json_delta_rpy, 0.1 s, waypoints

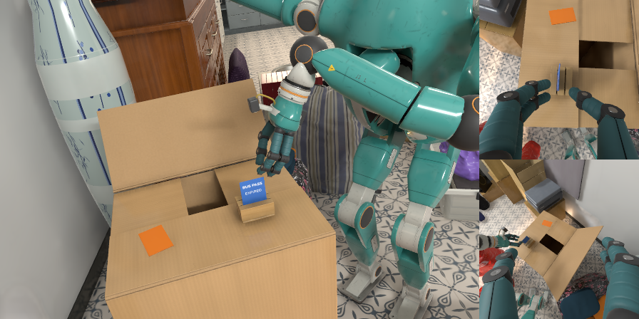R 406 -365 1229, 67 12 -73, 12 -99 -5, 126, tips 0 -75 146, 12 74 147, -12 74 147. L 551 -44 867, 40 -25 -88, -52 -85 1, 28, tips 0 24 145, 12 -21 147, -12 -21 147. Camera 1038 439 1259, -58 -66 -48, -69 71 -14

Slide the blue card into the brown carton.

{"right": {"position": {"x": 0.2, "y": 0.0, "z": -0.1}}, "left": {"position": {"x": 16.1, "y": -4.2, "z": -30.5}, "grip": 0.16, "thumb": {"thumb_x": 0.0, "thumb_y": -3.9, "thumb_z": 0.0}, "index": {"index_x": 0.0, "index_y": 3.4, "index_z": 0.0}, "middle": {"middle_x": 0.0, "middle_y": 3.4, "middle_z": 0.0}}}
